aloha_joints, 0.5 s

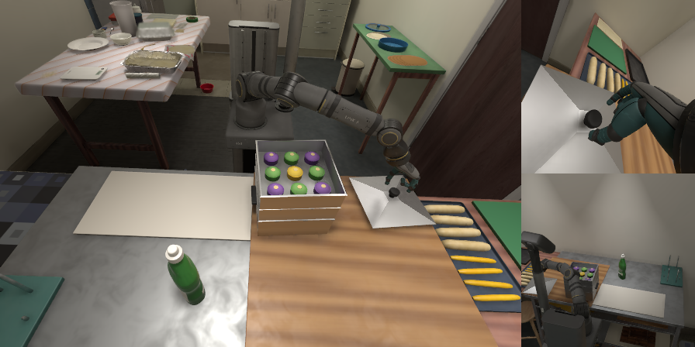R joints -27 64 52 56 -50 41 6, 438 513 968, 0 0 -100, 44 90 0, 37, tips 13 5 104, 12 73 105, 5 37 62. Torso joints 581. Base. Camera 959 38 1554, -69 2 -73, -2 100 4
[-0.464, 1.111, 0.901, 0.975, -0.868, 0.712, 0.110, 0.46, 0.013, 0.005, 0.104, 0.012, 0.073, 0.105, 0.005, 0.037, 0.062, 0.581, 0.000, 0.000, 0.000]

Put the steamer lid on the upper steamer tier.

[-0.458, 1.161, 0.909, 0.993, -0.935, 0.669, 0.147, 0.30, 0.013, 0.014, 0.104, 0.012, 0.063, 0.105, 0.005, 0.037, 0.062, 0.581, 0.000, 0.000, 0.000]
